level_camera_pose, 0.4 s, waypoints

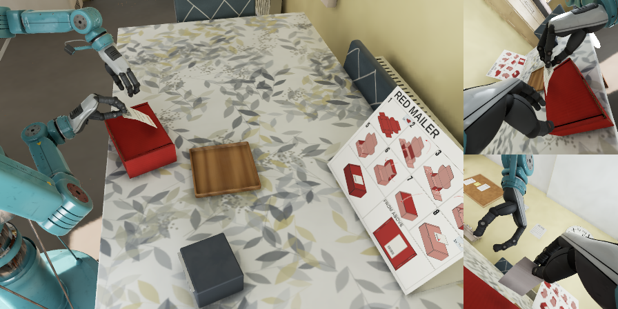R -320 659 824, 79 46 40, 41 -89 21, 0, tips 15 40 124, 22 51 126, 4 53 124. L -332 676 948, 9 100 5, -77 4 64, 34, tips 15 -22 124, 21 -71 125, 4 -71 125. Base. Camera 831, -1 71 70, 100 1 0
R420665456579546540541411521000t500500500i500500500m500500500 L417669487509600505423504564034t500500500i500500500m500500500 B500500500

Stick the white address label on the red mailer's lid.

R418665459579546541541411522000t501507498i499493497m500497498
